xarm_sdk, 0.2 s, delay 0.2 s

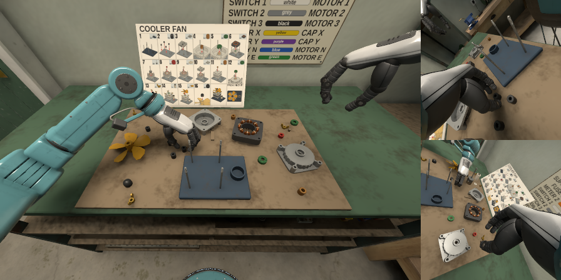R 494 -288 202, 0 0 -100, 71 70 0, 30, tips 15 24 124, 23 69 125, 6 69 125. L 504 83 33, 0 -2 -100, 9 100 -2, 25, tips 15 -26 125, 24 -67 125, 6 -67 125. Base. Head 0 48. Camera 200 0 399, 67 0 -74, 0 -100 0
right.set_servo_cartesian([494.2, -288.2, 202.3, 180.0, -0.2, 134.6])
right.set_gripper_position(266)
right.move_thumb(14.8, 24.0, 124.0)
right.move_index(23.4, 68.9, 125.4)
right.move_middle(6.0, 69.4, 125.1)
left.set_servo_cartesian([504.3, 82.8, 33.1, -178.8, 0.1, 174.7])
left.set_gripper_position(225)
left.move_thumb(15.1, -26.5, 124.5)
left.move_index(23.7, -66.9, 125.3)
left.move_middle(5.9, -66.9, 125.4)
base.move(0.0, 0.0, 0.0)
head.move(0.0, 48.0)

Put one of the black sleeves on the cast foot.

right.set_gripper_position(269)
right.move_thumb(14.7, 23.8, 124.0)
right.move_index(23.4, 69.0, 125.5)
right.move_middle(6.0, 69.6, 125.2)
left.set_servo_cartesian([503.8, 83.7, 17.8, -178.8, 0.1, 174.8])
left.set_gripper_position(226)
left.move_thumb(15.3, -26.5, 124.5)
left.move_index(23.9, -66.7, 125.4)
left.move_middle(5.9, -67.1, 125.4)
base.move(0.0, 0.1, 0.0)
